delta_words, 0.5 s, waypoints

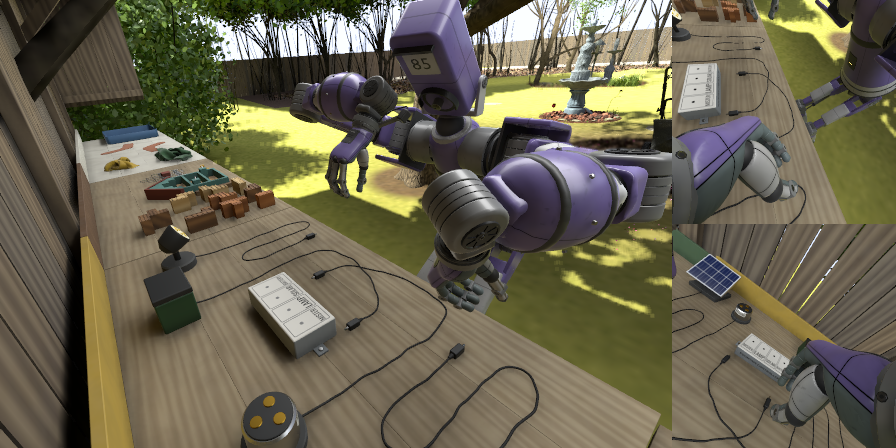R 19 273 722, 0 100 0, -80 0 -61, 28, tips 15 25 125, 21 68 126, 4 68 125, -12 69 122. L 211 338 402, 67 74 0, 50 -46 -73, 28, tips 15 -25 125, 21 -68 126, 4 -68 125, -12 -69 122. Base. Camera 513, -3 45 89, 100 7 0

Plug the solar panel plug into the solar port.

R right 0 close 4t500502500i500498500m500497500r500498500 L left 35 down 81 away 18 tipaway 14 cw 9 tipleft 10 close 4t500498500i500502500m500503500r500502500 B500500500
